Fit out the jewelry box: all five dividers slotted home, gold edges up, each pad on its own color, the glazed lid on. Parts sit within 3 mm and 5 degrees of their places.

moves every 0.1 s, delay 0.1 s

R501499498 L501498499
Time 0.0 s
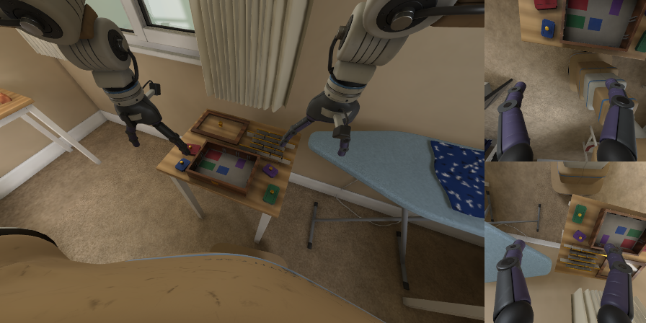C555 R545576317500600500402500520126t500426646i500574647e582494278 L445580321500600500598500480126t500575646i500426647e399493296 E512554

R501496498e500503503 L501496498e499505505
R501489498e502504507 L501489498e496508510
R500481499e502498508 L501480499e495507513
R501476499e500488504 L500475499e497501512
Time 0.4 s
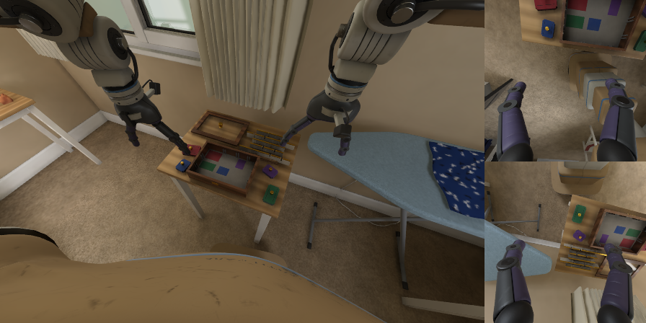C555 R545575317500600500402500520126t500426646i500574647e583498281 L445579321501600500598499480126t500575646i500426647e397499299 E512554

R501475498e498481501 L500475498e500491507
R501479498e498481501 L501479498e502483503
R501485498e498485501 L501485498e503484502
L501493499
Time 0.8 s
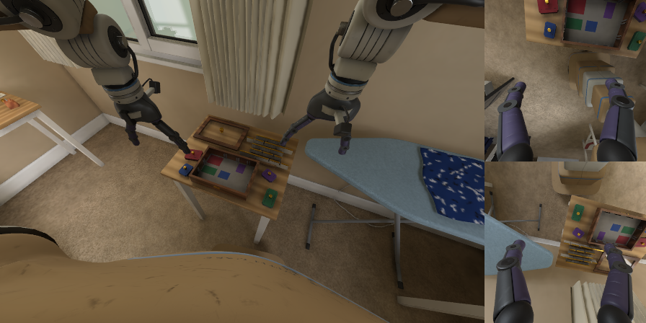C555 R545576318500600500402500520126t500426646i500574647e583499281 L445580321500600500598500480126t500575646i500426647e396502302 E512554

L501498499
hold
hold
hold
B501501501
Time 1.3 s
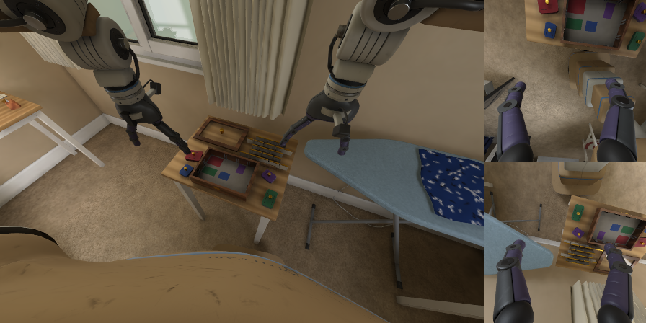C555 R545576318500600500402500520126t500426646i500574647e583499281 L445580321500600500598500480126t500575646i500426647e396502301 E512554

B503506507
B508515516
B513524525
B517533535
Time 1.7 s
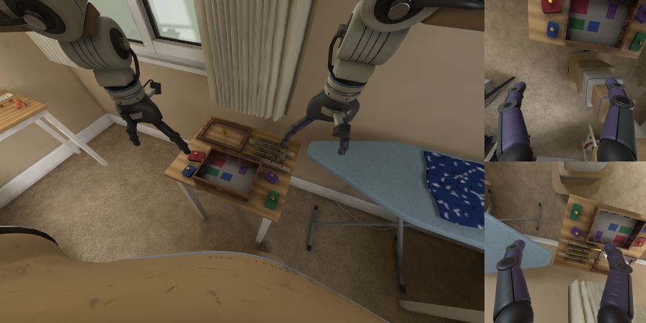C554 R545576318500600500402500520126t500426646i500574647e580499285 L444579322500600500598500480126t500575646i500426647e393502303 E512554

B520540543
B524548551
B526554557
B528559562
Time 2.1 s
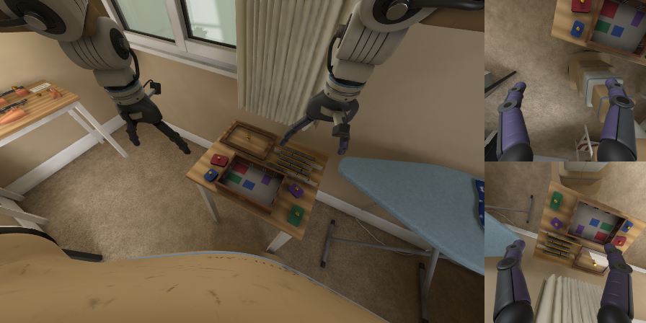C555 R545576318500600500402500520126t500426646i500574647e578499286 L444580322500600500598500480126t500575646i500426647e391502302 E512554

B528560563
B529561565
B528559563
B528558561
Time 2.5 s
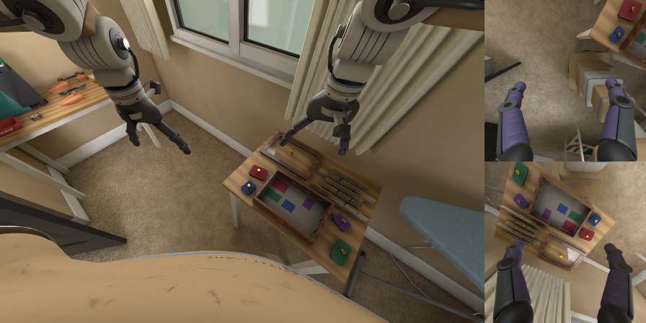C555 R545576317500600499402501520126t500426646i500574647e579499285 L445580321500600500598500480126t500575646i500426647e392502300 E512554

B526554556
B524549552
B522544546
B518535537
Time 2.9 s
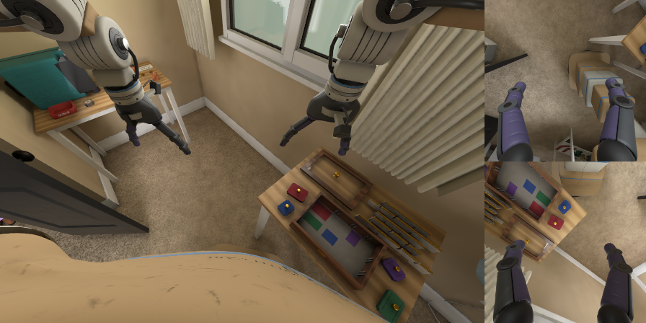C555 R545576317500600500402501520126t500426646i500574647e581499283 L445580321500600500598500480126t500575646i500426647e394502301 E512554

B513526528
B509518519
B504508509
hold
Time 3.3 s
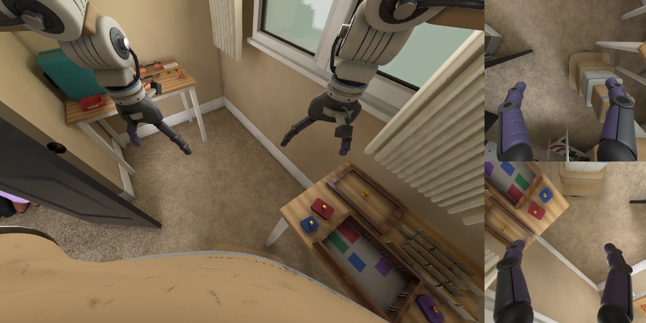C555 R546575317500600500402500520126t500426646i500574647e585499280 L446580321500600500598500480126t500575646i500426647e398502301 E512554

hold
hold
hold
hold
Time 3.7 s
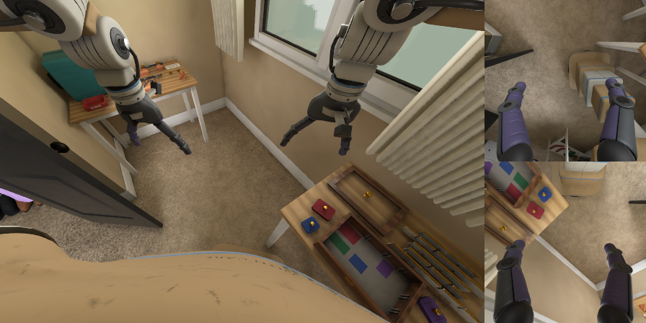C555 R545576318500600500402500520126t500426646i500574647e583499282 L445580321500600500598500480126t500575646i500426647e396502302 E512554

hold
hold
hold
E488500
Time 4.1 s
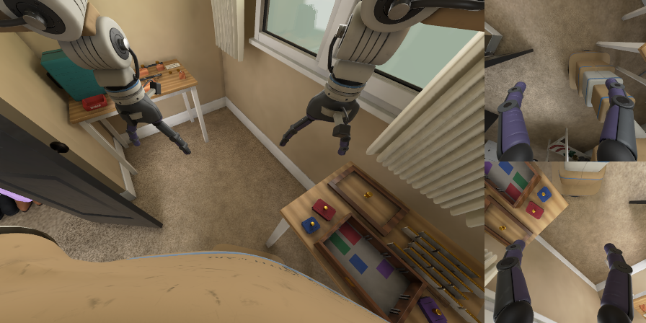C555 R545576318500600500402500520126t500426646i500574647e583499281 L445580321500600500598500480126t500575646i500426647e396502301 E512554

E464500
E432499
E400499
E374499
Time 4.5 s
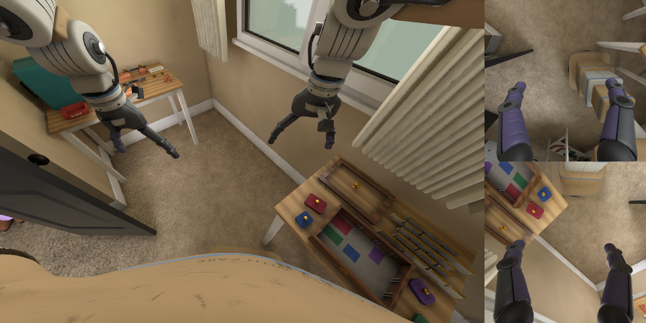C555 R529576324500600500400500502126t500426646i500574647e573499295 L430580310500600500600500498126t500575646i500426647e386502282 E502554

E356499
E352499
E357498
E375498
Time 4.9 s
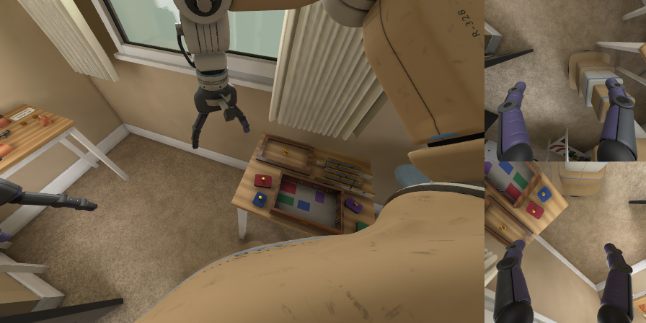C554 R471576324500600500417500445126t500426646i500574647e523499325 L397580256500600500583500555126t500575646i500426647e377502207 E467554

E403499
E438500
hold
hold
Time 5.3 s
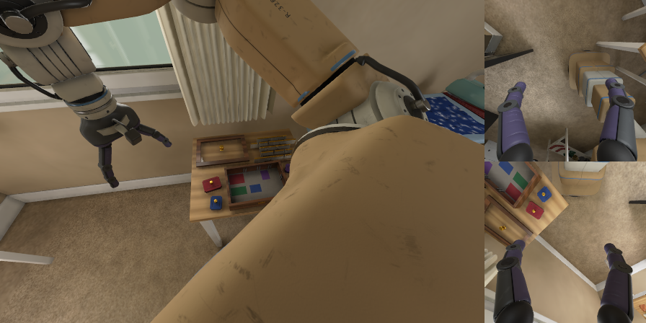C554 R436576304500600500445500416126t500426646i500574647e484500326 L395580213500600500555500584126t500575646i500426647e396503160 E443554

hold
hold
hold
hold
R506502503500499500500t500502500i500498500
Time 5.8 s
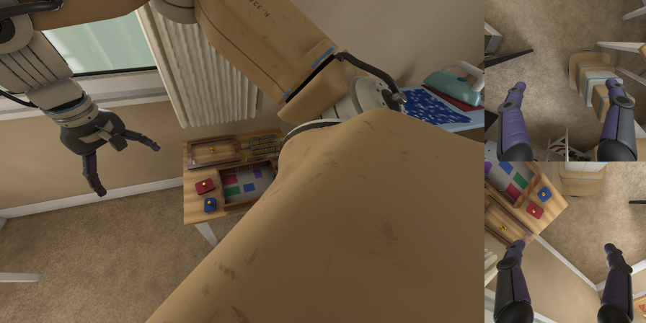C554 R434576303500600500447500415126t500426646i500574647e482500326 L396580210500600500553500585126t500575646i500426647e398503158 E442554

R510506507500498500500t500512500i500488500e506500509
R517512513500497501500e513498516
R523518518499495501500t500510499i500489499e518497521
R528522521499494500500t500507499i500490499e521498522
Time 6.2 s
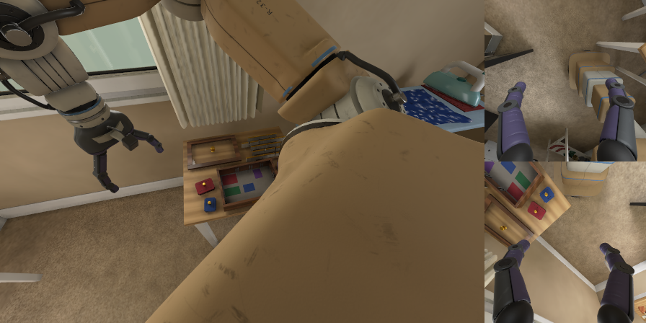C554 R439580307500600500451500413109t500437646i500562647e487499333 L396580210500600500553500585126t500575646i500426647e398503158 E442554

R530523522499494500500t500506500i500489500e520503523
R530525522499493500500t500505500i500488500e520510526
R530525523499493500500t500506500i500487500
R530526523500493500500t500507500i500488500
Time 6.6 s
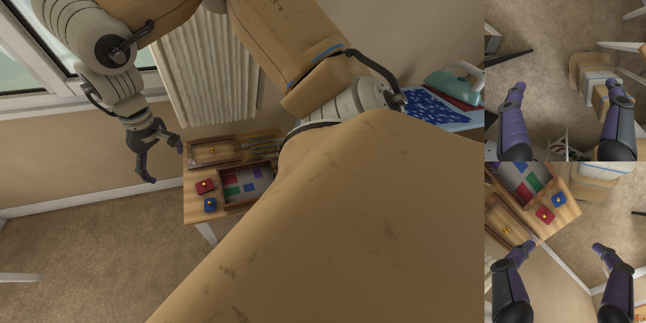C554 R451591316500600499460499409088t500444646i500549647e497502344 L396580210500600500553500585126t500575646i500426647e398503158 E442554

R529524522500494501500t500508500i500488500
R530524522499494500500t500508500i500488500
R530525523500493500500t500508500i500488500
R529525522500493500500t500508500i500488500
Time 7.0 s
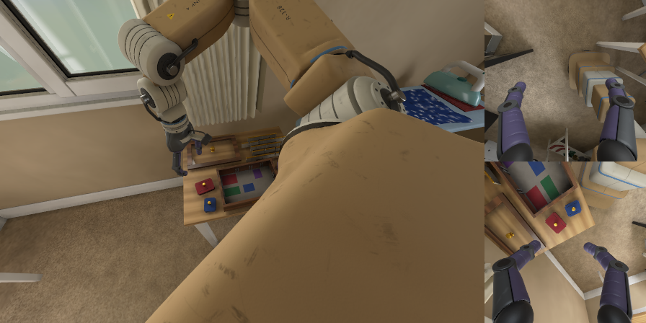C554 R463603326500600497469497405064t500454646i500535647e507510353 L396580210500600500553500585126t500575646i500426647e397503157 E442554

R530525522500493500500t500509500i500488500 L501499499
R529524522500494500500t500512500i500494500
R529524522500494500500t500512500i500495500e530524515
R529525522500493500500t500512500i500496500e531527513
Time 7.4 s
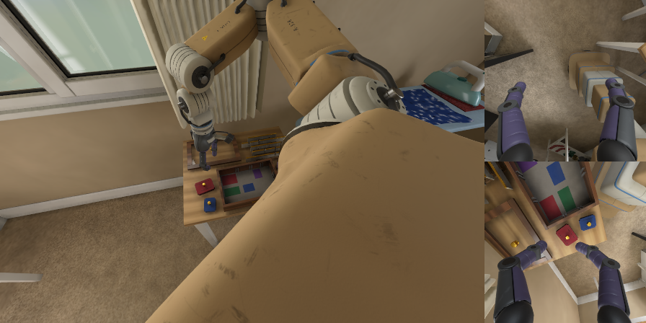C554 R475614336500600497479497402040t500466646i500524647e519519360 L396580210500600500553500585126t500575646i500426647e397503157 E442554

R529525522500493500500t500508500i500499500e531526510
R529521522500494500500t500505498i500490497e532522507
R530518523500494500500t500504500i500499500
R530512522500493500500t500505499i500492498
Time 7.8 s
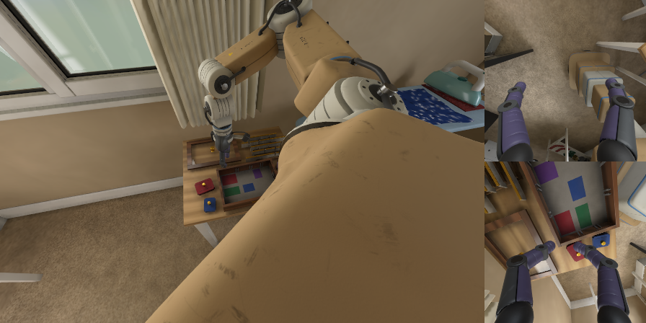C554 R488624346500600496488496401024t500477645i500518645e534528363 L396580210500600500553500585126t500575646i500426647e397503157 E442554

R528505521500493500500t500512497i500485495
R528501521500493500500t500501500i500499500
R529499522500493500500t500497502i500508503
R529499522500493500500i500511504
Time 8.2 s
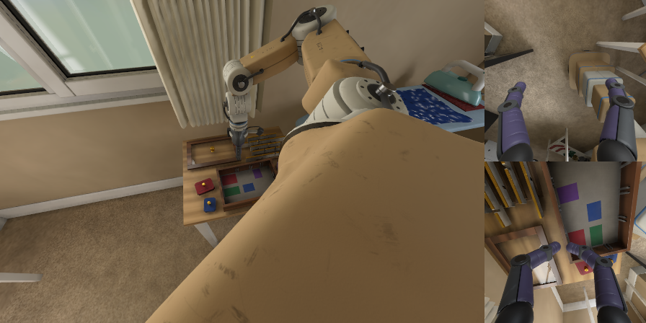C554 R500627356500600495499495400011t500483644i500511644e548530362 L396580210500600500553500585126t500575646i500426647e397503157 E442554

R529499522500493500500t500498501
R529498521500493500500
R528499521500493500500
R528503522500494500500
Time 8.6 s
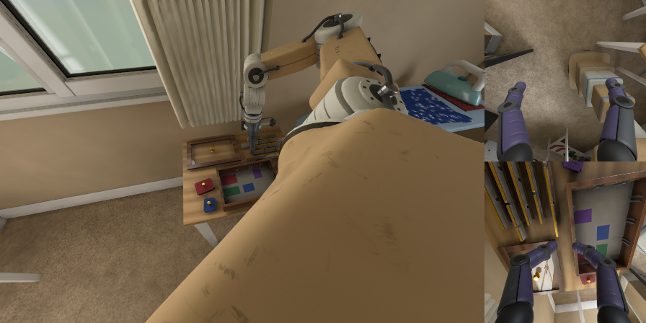C554 R512627365500600494509494401023t500480646i500519647e560533360 L396580210500600500553500585126t500575646i500426647e397503157 E442554

R529509522500494499500
R529517521500493499500
R527523521500493500500
R525525519500495500500
